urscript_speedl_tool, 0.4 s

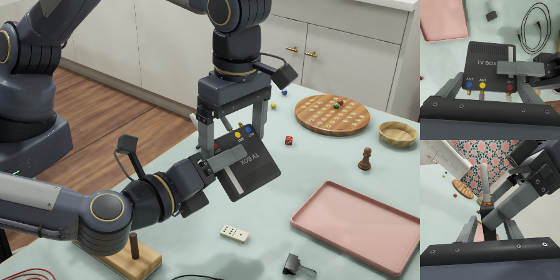R 29 447 615, 75 2 66, 42 -78 -46, 50. L 36 429 639, -1 100 -2, -76 -2 -65, 99. Camera 606, 0 55 83, 100 0 0

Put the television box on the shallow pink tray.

speedl(in_tool([0.001, -0.001, -0.080, 0.00, 0.00, 0.00]), a=5) # right
rq_move(139) # right
speedl(in_tool([0.003, -0.003, 0.002, 0.00, 0.01, -0.01]), a=5) # left
rq_move(47) # left
